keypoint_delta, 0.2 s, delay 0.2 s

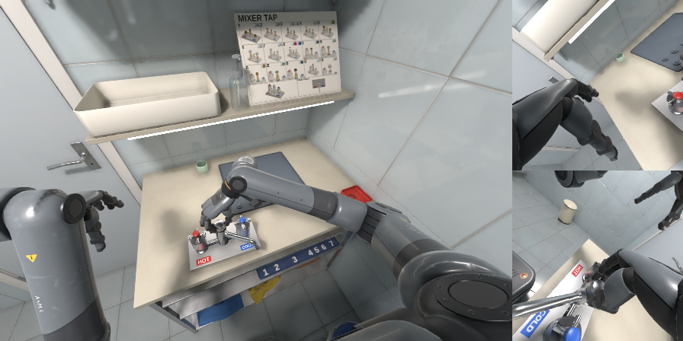R -120 544 324, 0 100 0, -91 0 -41, 27, tips 17 23 123, 25 66 124, 6 68 125, -13 41 58. L -368 409 249, 0 100 0, 26 0 -96, 96, tips 17 13 122, 29 -106 123, 6 -107 125, -18 -107 121. Base. Camera 681, 0 68 73, 100 0 0

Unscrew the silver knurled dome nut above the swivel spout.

R501500503467500511535500487t502523493i499487496m500487496r500500500 L500500500 B500500500
